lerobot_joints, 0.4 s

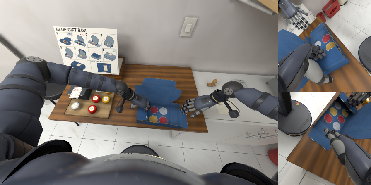R joints 55 70 -79 106 87 -62 -59, 403 -330 954, 1 -34 -94, -2 94 -34, 30, tips 57 103 74, 27 144 97, 5 153 102, -18 145 97, -40 122 85. L joints 77 35 -115 108 79 -29 -19, 385 37 933, 1 4 -100, 2 100 4, 64, tips 15 -7 124, 21 -86 125, 4 -86 125, -13 -87 121, -28 -89 109. Torso joints 847. Base. Head 7 57. Camera 117 8 1546, 54 6 -84, 11 -99 0
{"right_j1.pos": 54.6, "right_j2.pos": 69.9, "right_j3.pos": -79.3, "right_j4.pos": 106.4, "right_j5.pos": 87.3, "right_j6.pos": -62.3, "right_j7.pos": -59.3, "right_grip.pos": 31, "right_thumb_x.pos": 56.8, "right_thumb_y.pos": 103.5, "right_thumb_z.pos": 74.5, "right_index_x.pos": 26.8, "right_index_y.pos": 143.6, "right_index_z.pos": 96.6, "right_middle_x.pos": 4.5, "right_middle_y.pos": 152.9, "right_middle_z.pos": 102.3, "right_ring_x.pos": -17.7, "right_ring_y.pos": 144.7, "right_ring_z.pos": 97.5, "right_little_x.pos": -39.5, "right_little_y.pos": 122.4, "right_little_z.pos": 85.1, "left_j1.pos": 77.2, "left_j2.pos": 35.2, "left_j3.pos": -115.4, "left_j4.pos": 108.4, "left_j5.pos": 79.2, "left_j6.pos": -29.4, "left_j7.pos": -18.8, "left_grip.pos": 67, "left_thumb_x.pos": 15.1, "left_thumb_y.pos": -7.0, "left_thumb_z.pos": 124.2, "left_index_x.pos": 20.7, "left_index_y.pos": -86.2, "left_index_z.pos": 125.2, "left_middle_x.pos": 3.9, "left_middle_y.pos": -86.4, "left_middle_z.pos": 125.2, "left_ring_x.pos": -12.5, "left_ring_y.pos": -87.2, "left_ring_z.pos": 121.5, "left_little_x.pos": -27.7, "left_little_y.pos": -88.8, "left_little_z.pos": 109.0, "t1.pos": 847.4, "forward.pos": 0.0, "left.pos": 0.0, "turn_left.pos": 0.0, "pan.pos": 6.6, "tilt.pos": 57.1}

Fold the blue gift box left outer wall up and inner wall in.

{"right_j1.pos": 59.5, "right_j2.pos": 53.3, "right_j3.pos": -78.0, "right_j4.pos": 79.3, "right_j5.pos": 93.8, "right_j6.pos": -68.6, "right_j7.pos": -75.6, "right_grip.pos": 31, "right_thumb_x.pos": 55.7, "right_thumb_y.pos": 104.2, "right_thumb_z.pos": 74.6, "right_index_x.pos": 26.9, "right_index_y.pos": 144.1, "right_index_z.pos": 96.0, "right_middle_x.pos": 4.9, "right_middle_y.pos": 152.6, "right_middle_z.pos": 102.8, "right_ring_x.pos": -17.7, "right_ring_y.pos": 144.7, "right_ring_z.pos": 97.5, "right_little_x.pos": -39.5, "right_little_y.pos": 122.4, "right_little_z.pos": 85.1, "left_j1.pos": 77.0, "left_j2.pos": 34.8, "left_j3.pos": -115.7, "left_j4.pos": 107.8, "left_j5.pos": 79.3, "left_j6.pos": -29.7, "left_j7.pos": -18.9, "left_grip.pos": 72, "left_thumb_x.pos": 15.2, "left_thumb_y.pos": -7.8, "left_thumb_z.pos": 124.3, "left_index_x.pos": 20.6, "left_index_y.pos": -86.0, "left_index_z.pos": 125.2, "left_middle_x.pos": 3.2, "left_middle_y.pos": -94.7, "left_middle_z.pos": 126.3, "left_ring_x.pos": -12.6, "left_ring_y.pos": -87.4, "left_ring_z.pos": 121.5, "left_little_x.pos": -27.7, "left_little_y.pos": -89.4, "left_little_z.pos": 109.0, "t1.pos": 847.3, "forward.pos": 0.0, "left.pos": 0.0, "turn_left.pos": 0.0, "pan.pos": 6.5, "tilt.pos": 57.0}
